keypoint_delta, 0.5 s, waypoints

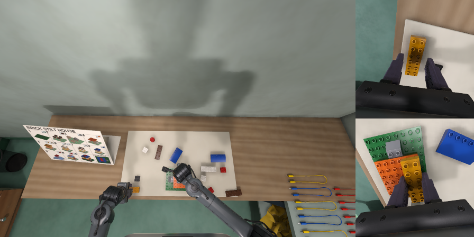R 20 886 8, 0 100 0, 2 0 100, 31. L -285 909 -84, 0 100 0, -2 0 100, 46. Base. Head 0 68. Camera 1766, 0 93 37, 100 0 0

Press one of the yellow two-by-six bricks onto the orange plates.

R500517499500501532499501471 L500500500 B500500500 E500500
